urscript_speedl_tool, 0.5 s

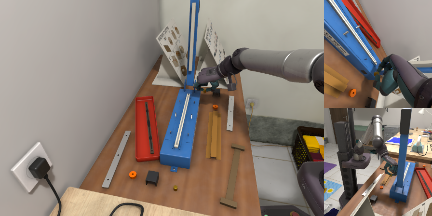R 171 488 789, 4 90 43, -98 -5 20, 2, tips 18 34 106, 19 57 108, 6 45 63, -10 42 56, -22 42 51. Base. Camera 596, -2 59 81, 100 4 0

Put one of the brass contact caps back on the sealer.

speedl(in_tool([-0.026, 0.105, 0.052, 0.00, 0.00, 0.00]), a=5)
rq_move(254)
set_thumb([0.000, 0.000, 0.000])
set_index([0.000, 0.000, 0.000])
set_middle([0.000, 0.000, 0.000])
set_ring([0.000, 0.000, 0.000])
set_little([0.000, 0.000, 0.000])
set_base([0.000, 0.000, 0.000])
